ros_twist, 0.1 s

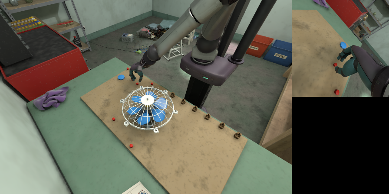R 397 -236 68, 0 0 -100, 25 -97 0, 26, tips 15 27 124, 24 67 125, 6 67 125, -10 40 66, -21 39 60. Base. Camera 795 263 626, -45 -48 -76, -70 71 -3

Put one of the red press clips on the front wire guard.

twist: {linear: {x: -0.003, y: -0.005, z: -0.010}, angular: {x: 0.00, y: 0.00, z: 0.00}}
gripper: {position: 0.026}
thumb: {thumb_x: 0.000, thumb_y: 0.000, thumb_z: 0.000}
index: {index_x: 0.000, index_y: 0.000, index_z: 0.000}
middle: {middle_x: 0.000, middle_y: 0.000, middle_z: 0.000}
ring: {ring_x: 0.000, ring_y: 0.000, ring_z: 0.000}
little: {little_x: 0.000, little_y: 0.000, little_z: 0.000}
cmd_vel: {linear: {x: 0.000, y: 0.000}, angular: {z: 0.00}}
